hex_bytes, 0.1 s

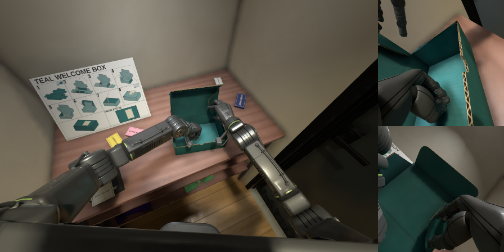R 106 530 454, -25 73 63, -29 -68 67, 39, tips 11 13 106, 20 62 109, 2 66 107, -12 67 105, -27 66 94. L 29 671 408, 0 100 1, -75 1 -66, 0, tips 10 -33 100, 19 -38 104, 3 -39 104, -11 -42 102, -23 -44 91. Base. Head 3 54. Camera 1504, 0 81 58, 100 0 0

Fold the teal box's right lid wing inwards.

7DC72074C88A8217D40718008008008028137F87F980C7FA800800800800800800800800800800800800FFF800800800800800800800800800800800800800800800800800800800800
